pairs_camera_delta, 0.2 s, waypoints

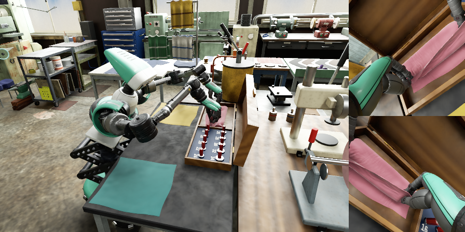R 200 21 1150, 4 88 47, 99 3 -14, 0, tips 14 40 126, 24 49 125, 7 53 127, -10 43 56, -22 42 51. L 241 -72 1321, 3 88 47, -92 -15 35, 0, tips 14 -46 122, 24 -53 126, 5 -52 125, -10 -43 56, -22 -42 51. Base. Camera 606, -3 -88 -47

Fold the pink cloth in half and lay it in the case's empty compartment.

R: position x=-1 y=+1 z=+0 rotation rx=+0.0 ry=-0.2 rz=+0.2 thumb thumb_x=+2 thumb_y=+23 thumb_z=-9 index index_x=-3 index_y=-10 index_z=-4 middle middle_x=-2 middle_y=-12 middle_z=-6 ring ring_x=+0 ring_y=-1 ring_z=+0 little little_x=+0 little_y=+0 little_z=+1 | L: position x=+0 y=+2 z=+1 rotation rx=+0.0 ry=-0.1 rz=+0.1 thumb thumb_x=+2 thumb_y=-12 thumb_z=-5 index index_x=-3 index_y=+11 index_z=-4 middle middle_x=+0 middle_y=+7 middle_z=-4 ring ring_x=+0 ring_y=+0 ring_z=+0 little little_x=+0 little_y=+0 little_z=+0 | base forward=+0 left=+0 turn_left=+0.0
